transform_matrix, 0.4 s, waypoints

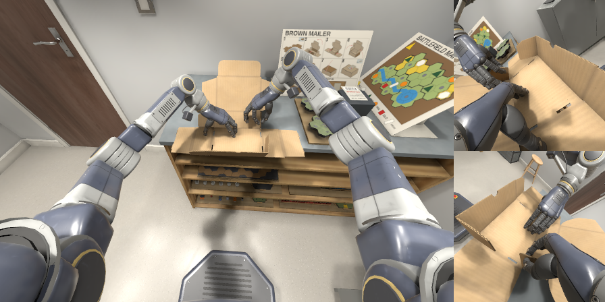R 634 -110 915, 1 -21 -98, -2 98 -21, 22, tips 20 50 120, 21 63 125, 4 110 124, -13 110 120, -29 109 100. L 595 65 864, 1 -2 -100, -1 100 -2, 96, tips 15 14 122, 21 -107 124, 4 -107 123, -13 -110 120, -28 -107 100. Base. Head 3 51. Camera 108 5 1366, 62 4 -78, 6 -100 0
right matrix: -1.000 -0.022 0.008 0.634 -0.023 0.978 -0.205 -0.110 -0.003 -0.205 -0.979 0.915; gripper: 0.022; thumb: 0.020 0.050 0.120; index: 0.021 0.063 0.125; middle: 0.004 0.110 0.124; ring: -0.013 0.110 0.120; little: -0.029 0.109 0.100
left matrix: -1.000 -0.006 0.014 0.595 -0.007 1.000 -0.019 0.065 -0.014 -0.019 -1.000 0.864; gripper: 0.096; thumb: 0.015 0.014 0.122; index: 0.021 -0.107 0.124; middle: 0.004 -0.107 0.123; ring: -0.013 -0.110 0.120; little: -0.028 -0.107 0.100
base: 0.000 0.000 0.000
head: 0.060 0.898

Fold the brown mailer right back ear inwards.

right matrix: -1.000 -0.023 0.007 0.634 -0.024 0.978 -0.205 -0.110 -0.002 -0.205 -0.979 0.915; gripper: 0.007; thumb: 0.017 0.063 0.112; index: 0.021 0.051 0.122; middle: 0.004 0.109 0.124
left matrix: -1.000 -0.005 0.004 0.594 -0.005 1.000 0.007 0.066 -0.004 0.007 -1.000 0.855; index: 0.021 -0.109 0.123; middle: 0.004 -0.109 0.124
